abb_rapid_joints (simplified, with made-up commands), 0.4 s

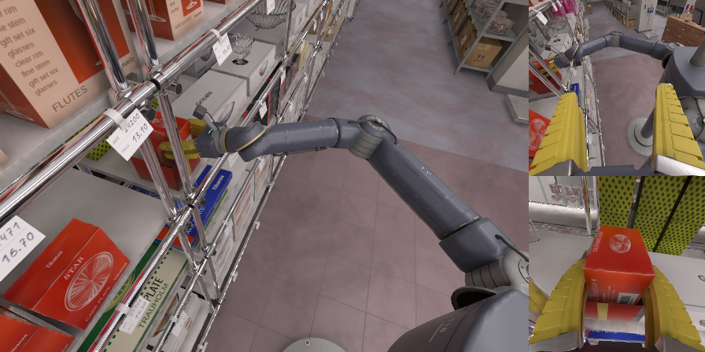R joints 94 21 -84 88 48 -53 -104, 830 37 129, 85 44 -28, 46 -89 1, 79. L joints 80 50 10 121 -89 124 -20, 290 295 333, 22 -89 -40, -97 -25 3, 110. Camera 281 255 635, 43 -47 -77, -69 -72 5
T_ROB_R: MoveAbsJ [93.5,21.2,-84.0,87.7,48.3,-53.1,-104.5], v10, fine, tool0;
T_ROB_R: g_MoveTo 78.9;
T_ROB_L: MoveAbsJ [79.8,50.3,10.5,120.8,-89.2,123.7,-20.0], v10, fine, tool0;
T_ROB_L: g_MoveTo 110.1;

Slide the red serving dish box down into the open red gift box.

T_ROB_R: MoveAbsJ [93.2,21.3,-84.0,87.8,47.6,-53.1,-104.3], v10, fine, tool0;
T_ROB_R: g_MoveTo 90.9;
